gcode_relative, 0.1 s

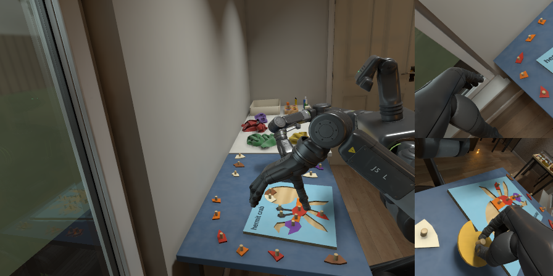R 376 -231 78, -10 2 -99, -35 94 5, 1, tips 15 35 124, 16 56 125, 7 45 63, -10 42 56, -22 42 51. L 420 419 283, 0 0 -100, -98 19 0, 96, tips 15 12 123, 21 -106 124, 4 -106 125, -13 -107 122, -28 -104 102. Base. Camera 407 981 639, 29 -91 -30, -96 -27 -11

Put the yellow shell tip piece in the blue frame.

T1 G91 G1 X7.0 Y23.2 Z-0.8 A-0.4 B0.9 C2.5 S0.2
